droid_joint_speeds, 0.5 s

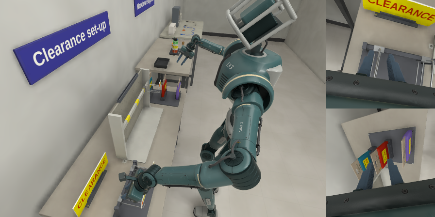R joints -11 66 25 105 -106 80 -91, 431 -490 301, 47 11 -88, -88 -7 -48, 30. L joints 52 85 -87 92 -113 22 27, 450 525 141, 57 3 -82, 7 -100 1, 30. Torso joints 478. Base. Camera 220 861 900, 19 -76 -62, -96 -26 3

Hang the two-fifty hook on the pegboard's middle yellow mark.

[0.00, 0.00, 0.00, 0.00, 0.00, 0.00, 0.00, 0.72, -0.05, -0.13, -0.02, -0.17, 0.02, -0.07, -0.03, 0.85, 0.000, 0.000, 0.000, 0.000]
